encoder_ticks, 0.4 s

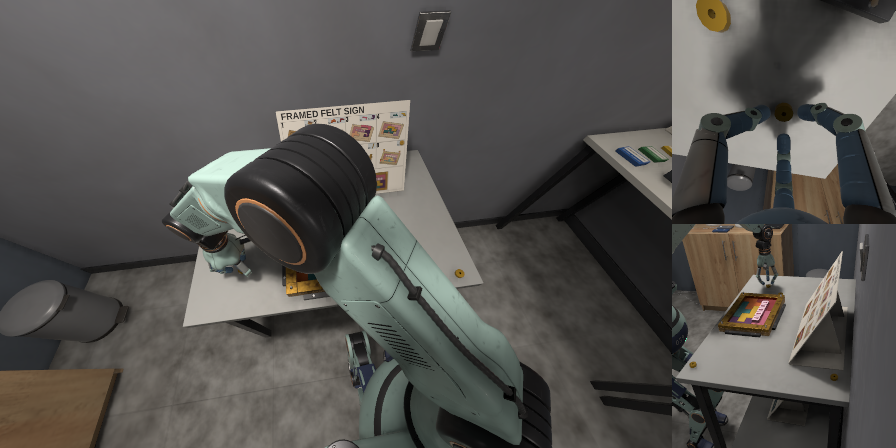R joints -52 39 88 -11 47 -107, 323 446 39, 0 1 -100, -97 26 0, 37, tips 0 -27 146, 23 13 147, -23 13 146. Torso joints 203. Base. Camera 45 200 656, 52 -7 -85, -14 -99 0
1459,2496,3044,1925,2580,836,37,0,-27,146,23,13,147,-23,13,146,203,0,0,2048

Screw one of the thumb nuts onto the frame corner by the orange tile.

1463,2520,3047,1920,2553,840,38,0,-27,146,24,13,147,-23,13,147,203,0,0,2048
